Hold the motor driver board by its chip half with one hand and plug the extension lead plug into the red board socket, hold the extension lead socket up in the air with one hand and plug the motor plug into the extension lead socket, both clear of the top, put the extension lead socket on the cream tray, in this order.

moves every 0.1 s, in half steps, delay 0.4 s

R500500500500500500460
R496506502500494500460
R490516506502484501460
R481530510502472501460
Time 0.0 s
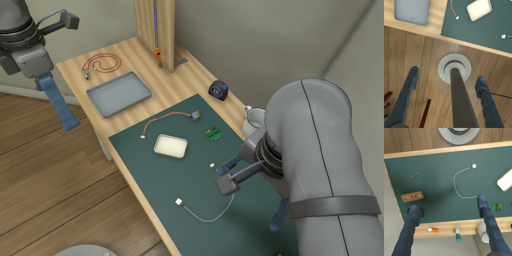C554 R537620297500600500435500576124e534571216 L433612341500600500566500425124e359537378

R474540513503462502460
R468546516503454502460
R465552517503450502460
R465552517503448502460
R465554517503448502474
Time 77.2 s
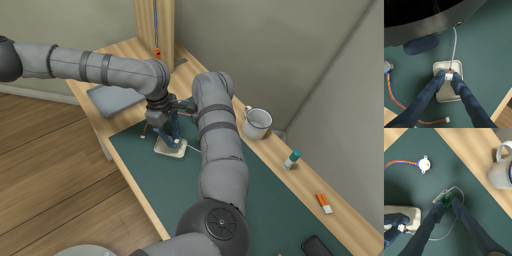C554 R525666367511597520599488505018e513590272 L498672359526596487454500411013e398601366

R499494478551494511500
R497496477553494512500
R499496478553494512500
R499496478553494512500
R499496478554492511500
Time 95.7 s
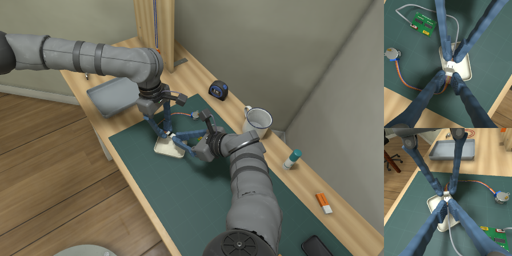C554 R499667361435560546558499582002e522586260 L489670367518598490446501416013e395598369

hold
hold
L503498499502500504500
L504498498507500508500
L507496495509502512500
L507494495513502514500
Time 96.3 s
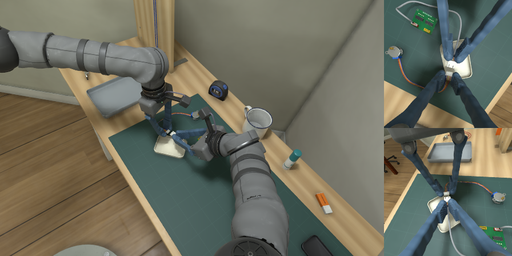C554 R499665361437561548560498580002e523585258 L489669367514599493446502416013e397596368

L507494495511502513500
L506494497510500511500
hold
hold
hold
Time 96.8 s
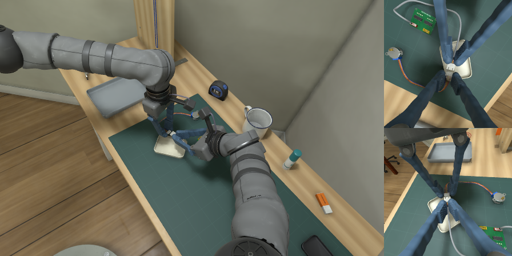C554 R499665361437561548560498580002e523585258 L490668367507600498445502417013e402594365

hold
L503498499497502498500
L503498499496502495500
L503498499494502494500
hold
hold
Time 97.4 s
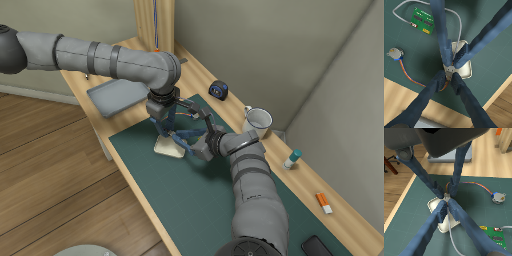C554 R498665361437560548560498580002e523585258 L490668367504600501445503417013e405593364

hold
hold
L501500498
L502502497
hold
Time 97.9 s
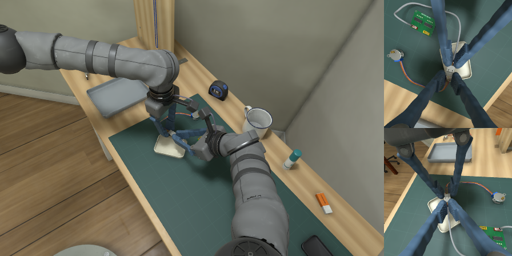C554 R499665361437560548560498580002e523585258 L491668366507600498444502417013e403594364

hold
hold
hold
L502500497
L504500498
L505500496
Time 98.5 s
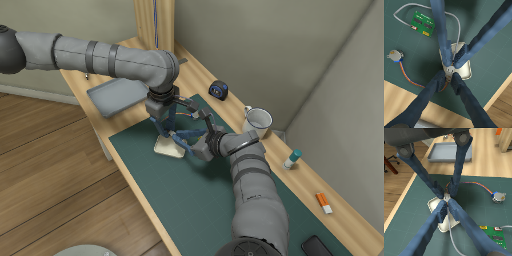C554 R499665360437561548560499580002e523585258 L491668366507600498444502417013e403594364

L503500495
L503498495
L503498495
L504498498
L505500499
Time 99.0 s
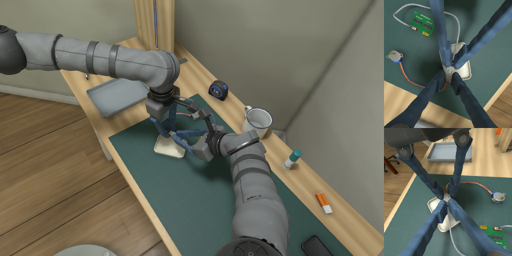C554 R499665360437561548560498580002e523585258 L491668366507600498444502417013e404594364

hold
L505500499
L505500496
L503500495500500500500
L502498492
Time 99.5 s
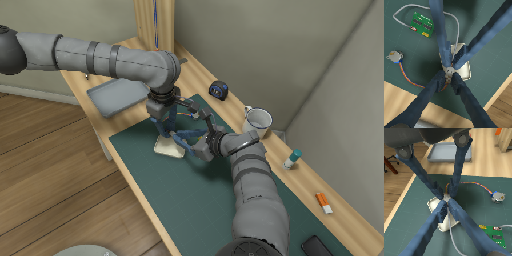C554 R499665360437561548560498580002e523585258 L492668366507600498444502417013e404594364

hold
L506498494
hold
hold
hold
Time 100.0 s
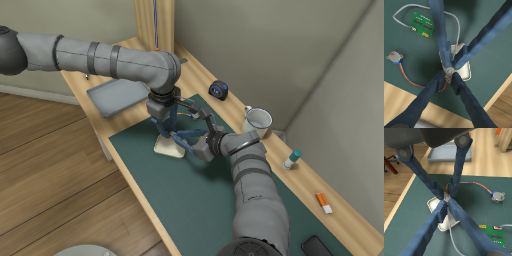C554 R499665360437561548560498580002e523585258 L492668365506600498444502417013e404594363

hold
L507498495
L508496493
L511494493
L512494491
L512494491
hold
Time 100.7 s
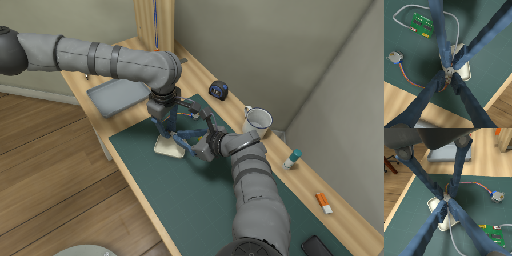C554 R499665360437561548560498580002e523585258 L492668365506600498444502417013e405594363

hold
hold
hold
L501496498
L494498503
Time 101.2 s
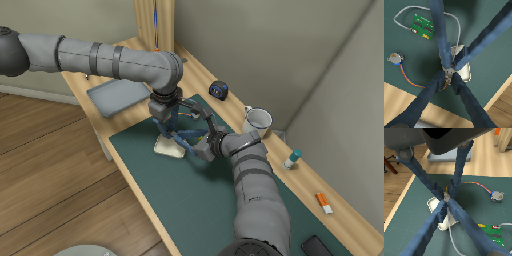C554 R500665360437561549560498580002e523584258 L493668365506600499444502417013e406593362

hold
hold
L499498502
hold
hold
L500498500500500500510
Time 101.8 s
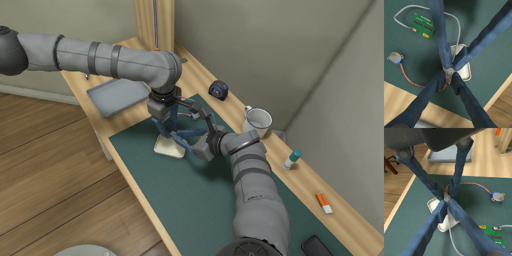C554 R499665361437561549560498580002e523585258 L492668366507600498444502417013e405594363

L500498500500500500504
hold
hold
hold
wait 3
L497500501500502500500
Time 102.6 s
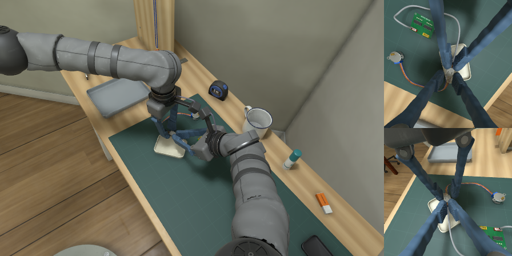C554 R498665361437560548560499580002e523585258 L492667366507600498444502417022e405593363

L495500504498506499500
L492500507498508499500
L489502507498510499500
L489502507498510499500
hold
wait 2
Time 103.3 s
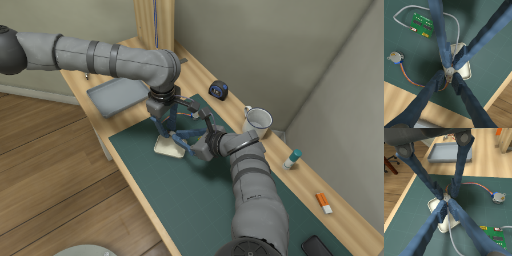C554 R498665361437561548560498580002e523585258 L491667366507600497442502419018e403594364

hold
L500500500499500502482
hold
hold
L500498500500500500500
hold
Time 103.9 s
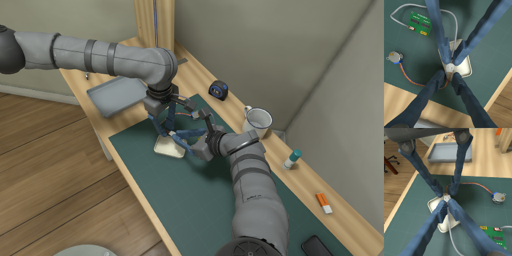C554 R499665361437561548560498580002e523585258 L490667367507600496439502421018e402594365

hold
hold
hold
L504500498
L505500496
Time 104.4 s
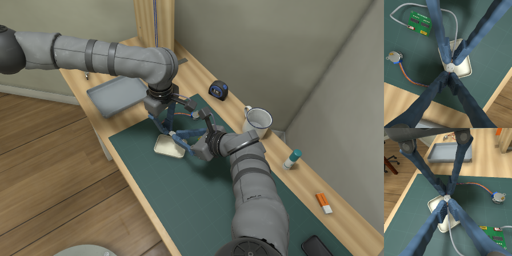C554 R499665361437560548560498580002e523585258 L490667367507600496439501421000e403594365

L508498493
L509498492
L511496490
L512496488
L512496488
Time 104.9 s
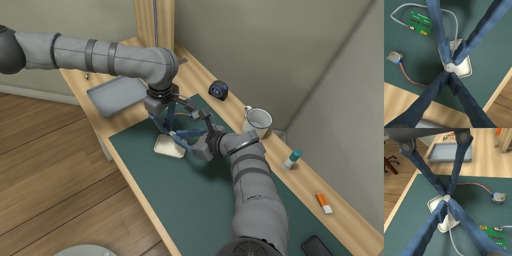C554 R499665360437561548560498580002e523585258 L490667367507600496439501421000e403594364

L512496488
hold
hold
hold
L511496490
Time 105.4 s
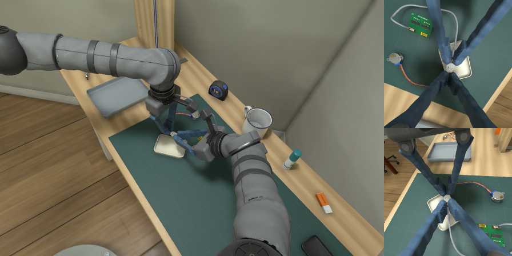C554 R500665360437561548560498580002e523584258 L491667367506600497439501421000e404594363

L513496486
L514494485
L517494482
L518494481
L519494479
L519494479
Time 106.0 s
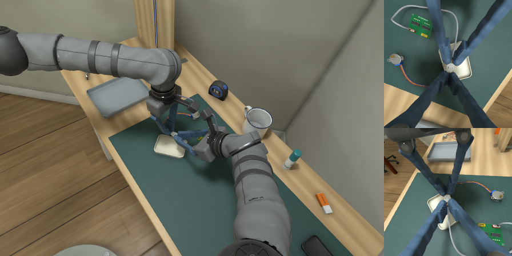C554 R500665360437561549560498580002e523584257 L492667366506600497439501421000e405594363

hold
L515496483
hold
hold
L507498488
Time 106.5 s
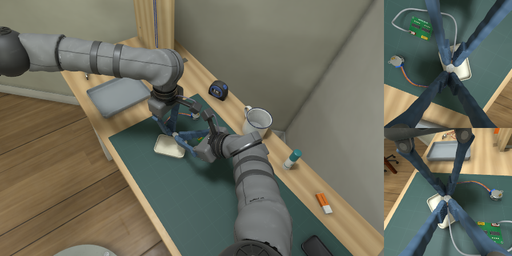C554 R501665360438561549560498580002e524584257 L493667365506600497439501421000e406593362

L502500492
L498500496
L493502500
L488502505
L486504508
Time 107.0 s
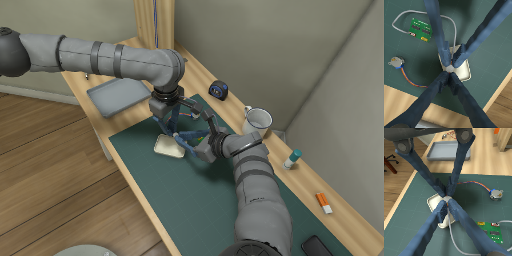C554 R501665360438561549560498580002e524584257 L493666365506600497439501421000e406593362

L486504508
L488504509
hold
hold
hold
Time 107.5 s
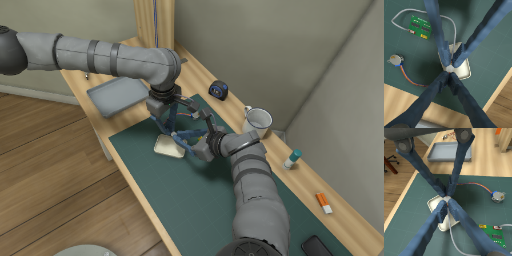C554 R499665360437561548560498580002e523585258 L491667366507600496439501421000e404594364

L499500502500500500530
L500500500
hold
hold
L501500498
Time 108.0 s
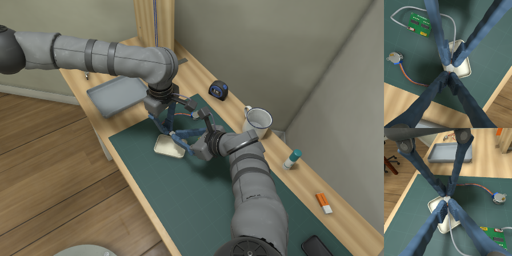C554 R498665361437560548560499580002e523585258 L490667367507600496439501421000e403594365

L501498498
L500490500
L496478502
R501504498495496493500 L488456509e487470518
R501508498490490485500 L478434517
R504516498483484474500 L464416530
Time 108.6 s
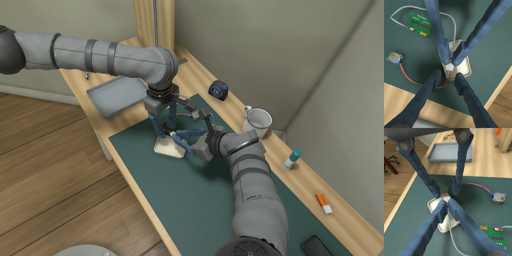C554 R499665361437561548560498580002e523585258 L490667367507600496439501421030e403594365

R504524498478480466500 L454408536
R506536497476478463500 L455420534
R505544496475478464500e459482566 L464438525
R506546497481484473500e466504550 L479462516
R504542498487490483500e476518530
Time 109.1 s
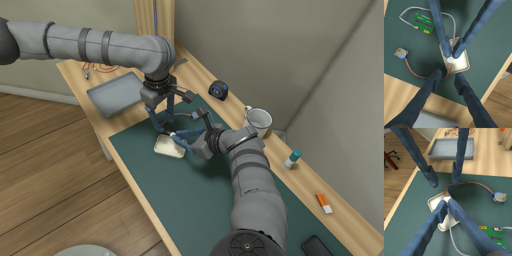C554 R499666360439566544557498582002e522582261 L488658369507600496439501421030e400589368

R501532498e488524512
R500522500e495522504
hold
hold
hold
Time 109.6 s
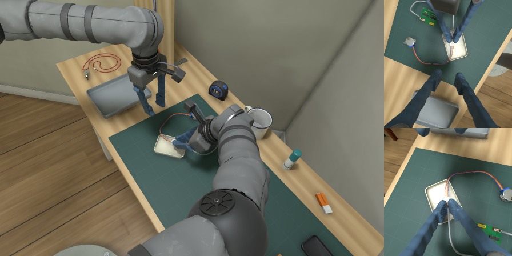C554 R500674360449582527546500589002e516580271 L482647373507600496439501421030e393583373

hold
hold
hold
hold
hold
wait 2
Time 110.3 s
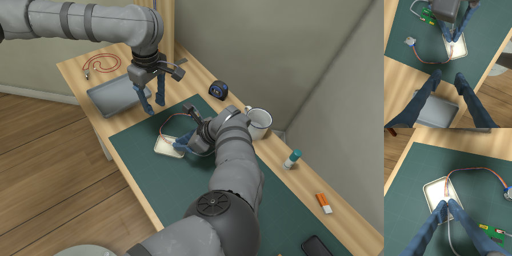C554 R500677360450583525545500589002e515583272 L481647373507600496439501421030e393583373

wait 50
R500504500499500497500
R500504500499500495500
R500504500
R500502500498500496500
hold
hold
hold
hold
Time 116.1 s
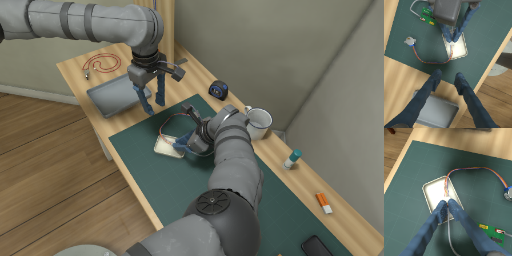C554 R500677360452584525545499589002e515582272 L481647373507600496439501421030e393583373

R500500500500500500522
hold
hold
hold
hold
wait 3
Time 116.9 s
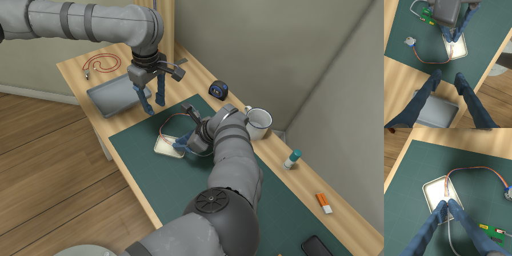C554 R500677360452584524545500589019e514582272 L481647373507600496439501421030e393583373

hold
hold
hold
R499494502
R496488502
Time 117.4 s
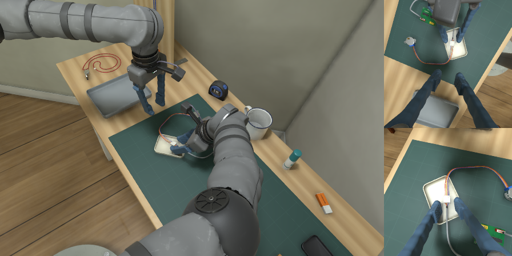C554 R500677360452584524545500589028e514582272 L481647373507600496439501421030e393583373

R494478503
R494472503
R494474503
R496478502
hold
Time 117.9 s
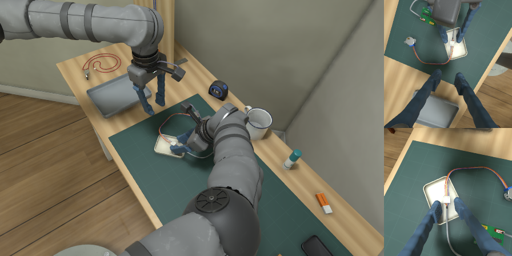C554 R499676360452584524545500589028e515581272 L481647373507600496439501421030e393583373

hold
hold
hold
R500500500500500500472
hold
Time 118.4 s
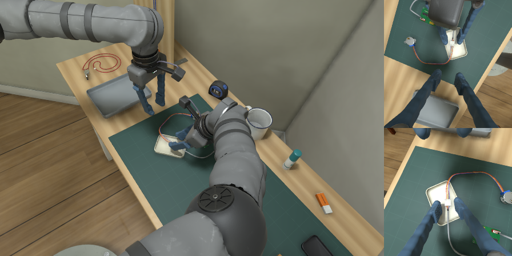C554 R498672360452584524545500589028e515578272 L481647373507600496439501421030e393583373

hold
R500500500
hold
hold
hold
hold
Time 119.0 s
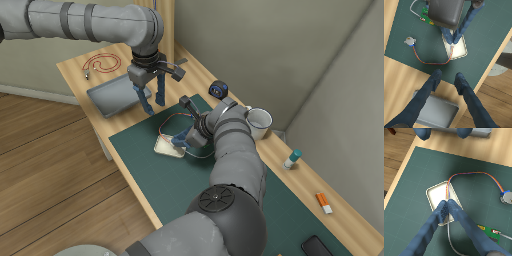C554 R498672360452584524545500589000e515578272 L481647373507600496439501421030e393583373

R502508497
R503518495
R501526494
R500528496
R499524497
R500520500
R502514501
R500510500
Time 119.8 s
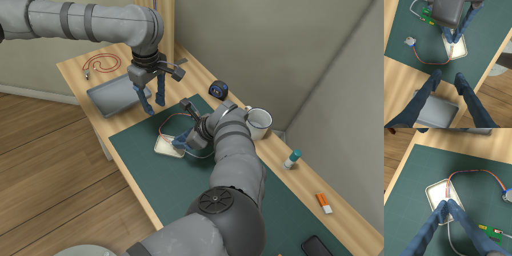C554 R499674360452584524545500589000e515579272 L481647373507600496439501421030e393583373

hold
hold
R500498500
R500490500
R500478500
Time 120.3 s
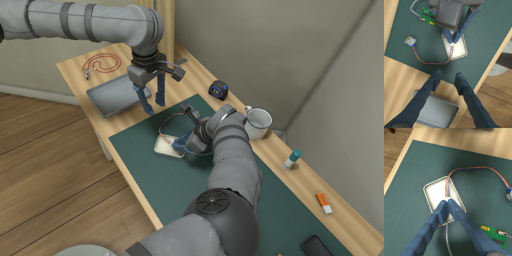C554 R499677360452584524545500589000e515582272 L481647373507600496439501421030e393583373

R500464500
R500450500
R500442500
R500454500
R500470500
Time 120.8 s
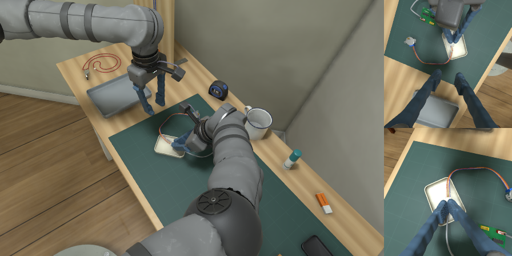C554 R498676359452584524545500589000e515581272 L481647373507600496439501421030e393583373

hold
hold
hold
hold
R500500500
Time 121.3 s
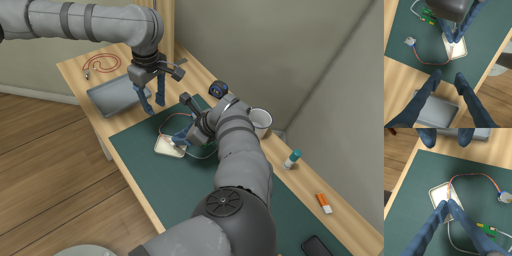C554 R499667359452584524545500589000e517575270 L481647373507600496439501421030e393583373

R499504502
R494520503
R488538505
R488548505
R494550503
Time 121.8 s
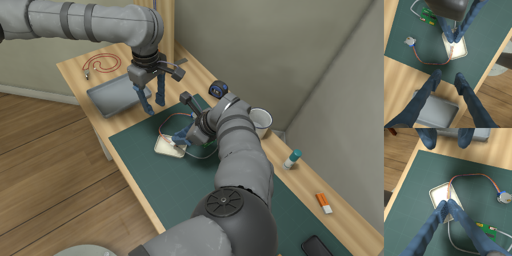C554 R499667359452584524545500589000e517575270 L481647373507600496439501421030e393583373

R497540501
R500532500
R499520502
R497514501
R489508498
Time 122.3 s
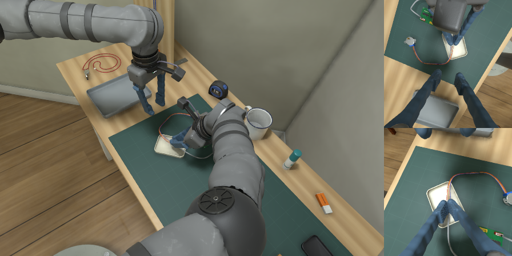C554 R497675360452584524545500589000e515580272 L481647373507600496439501421030e393583373

R482504494
R475504492e505486496
R471502490
R471502490
R473502491
